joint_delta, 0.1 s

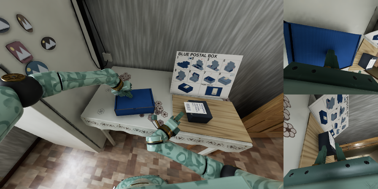R joints 16 20 -58 105 -9 -146 64, 409 -244 844, 61 -79 -10, -1 -14 99, 28. L joints 92 17 -111 68 123 -49 49, 586 24 837, 11 -46 -88, -10 -89 45, 0. Torso joints 302. Base. Head -6 49. Camera 157 -8 1335, 66 -6 -75, -10 -100 0

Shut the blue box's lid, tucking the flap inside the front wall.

R494488526427446517479503 L496497499494498500497500
